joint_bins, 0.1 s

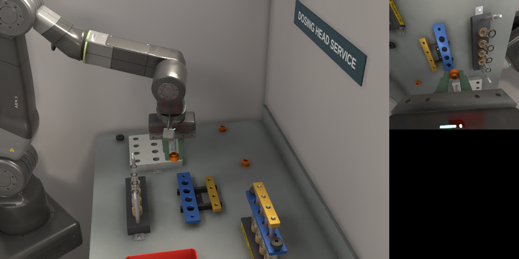R joints 43 21 84 11 76 -96, 364 -316 149, 12 14 -98, -77 64 0, 24. Torso joints 383. Camera -255 -1082 809, 58 64 -51, 73 -68 -2

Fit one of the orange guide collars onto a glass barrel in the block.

125 118 141 128 125 125 0 128
